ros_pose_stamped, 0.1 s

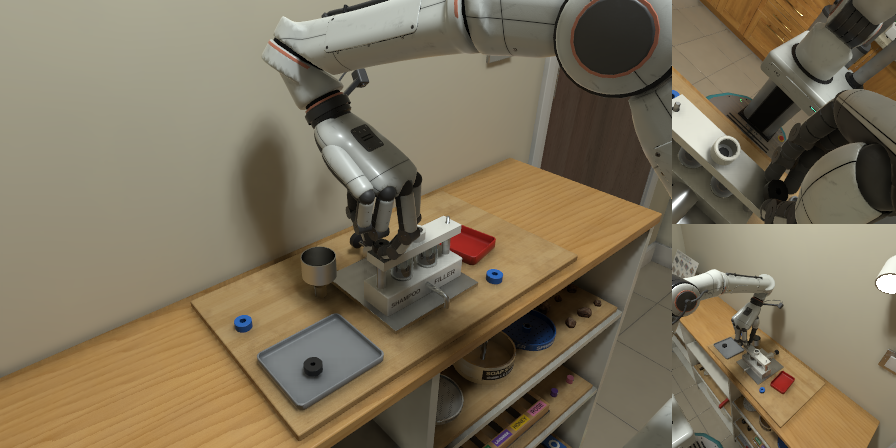R 557 81 151, 1 2 -100, -98 -19 -2, 16, tips 22 47 177, 34 85 178, 8 84 177, -14 57 86, -30 57 77. Base. Camera 63 507 577, 70 -49 -52, -59 -81 -4
pose: {position: {x: 0.5571, y: 0.0809, z: 0.1507}, orientation: {x: -0.773, y: 0.635, z: 0.000, w: 0.011}}
gripper: {position: 0.0162}
thumb: {thumb_x: 0.0219, thumb_y: 0.0468, thumb_z: 0.1767}
index: {index_x: 0.0341, index_y: 0.0846, index_z: 0.1785}
middle: {middle_x: 0.0082, middle_y: 0.0840, middle_z: 0.1773}
ring: {ring_x: -0.0135, ring_y: 0.0568, ring_z: 0.0857}
little: {little_x: -0.0298, little_y: 0.0566, little_z: 0.0771}
base: {forward: 0.0000, left: 0.0000, turn_left: 0.000}

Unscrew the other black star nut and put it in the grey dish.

pose: {position: {x: 0.5569, y: 0.0807, z: 0.1508}, orientation: {x: -0.896, y: 0.445, z: -0.002, w: 0.003}}
gripper: {position: 0.0011}
thumb: {thumb_x: 0.0236, thumb_y: 0.0667, thumb_z: 0.1709}
index: {index_x: 0.0319, index_y: 0.0741, index_z: 0.1755}
middle: {middle_x: 0.0080, middle_y: 0.0767, middle_z: 0.1738}
ring: {ring_x: -0.0136, ring_y: 0.0576, ring_z: 0.0827}
little: {little_x: -0.0297, little_y: 0.0574, little_z: 0.0749}
